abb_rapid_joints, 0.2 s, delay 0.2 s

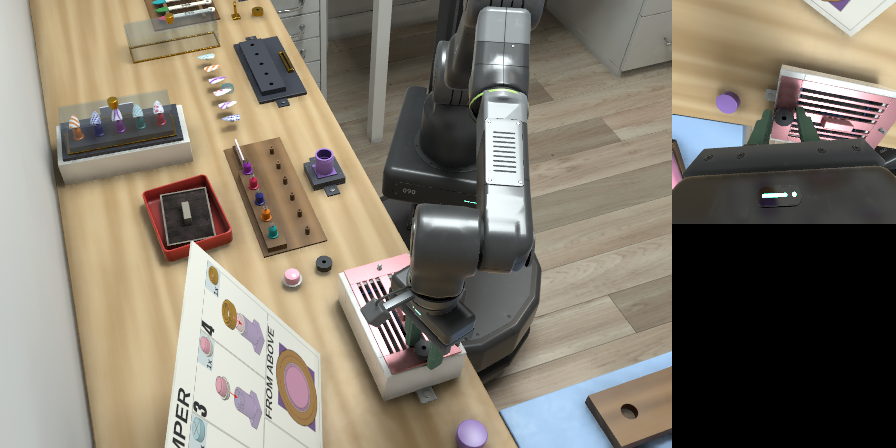R joints -8 46 55 0 79 -132, 683 20 84, 0 0 -100, -65 -76 0, 34. Torso joints 307. Camera 1238 26 932, -65 -15 -74, -24 97 1
MoveAbsJ [-7.8,45.7,54.8,0.1,79.4,-131.6], vmax, fine, tool0;
g_MoveTo 34.4;
Set_torso [306.6];

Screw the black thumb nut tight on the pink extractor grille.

MoveAbsJ [-7.8,45.4,55.2,0.0,78.8,-132.4], vmax, fine, tool0;
g_MoveTo 12.4;
